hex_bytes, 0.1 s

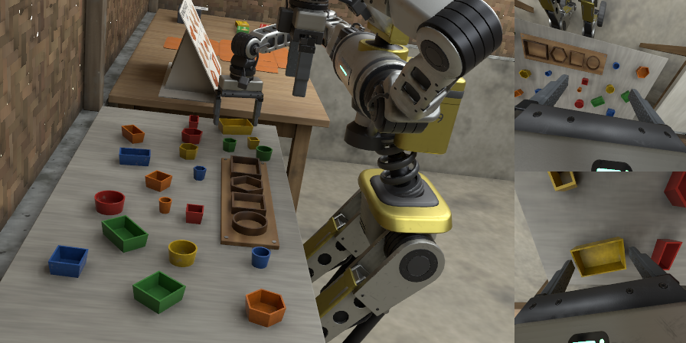R 17 549 1575, 0 100 0, -96 0 -29, 100. L 102 261 1002, 0 100 0, 5 0 -100, 110. Base. Camera 581, 6 40 91, 99 -14 0

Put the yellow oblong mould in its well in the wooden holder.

800803805800800800174800800800800800800000800800800
